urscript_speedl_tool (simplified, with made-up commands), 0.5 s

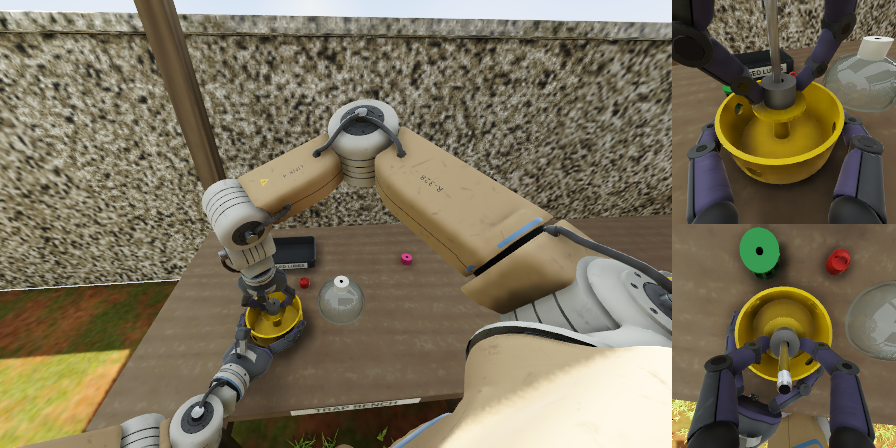R -149 461 323, -4 98 21, 98 0 19, 30, tips 0 -23 146, 0 24 147. L -148 505 313, 23 29 93, 97 0 -24, 126, tips 0 67 147, 0 -75 146. Base. Head -41 35. Camera 542, 0 58 82, 100 0 0

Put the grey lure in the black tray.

right: speedl(in_tool([0.000, 0.000, 0.000, 0.00, 0.00, 0.00]), a=5)
right: rq_move(229)
right: set_thumb([0.000, 0.018, -0.007])
right: set_index([0.000, -0.028, -0.011])
left: speedl(in_tool([0.000, 0.000, 0.000, 0.00, 0.00, 0.00]), a=5)
left: rq_move(31)
left: set_thumb([0.000, 0.000, 0.000])
left: set_index([0.000, 0.000, 0.000])
set_base([0.000, 0.000, 0.000])
set_head([0.00, 0.00])
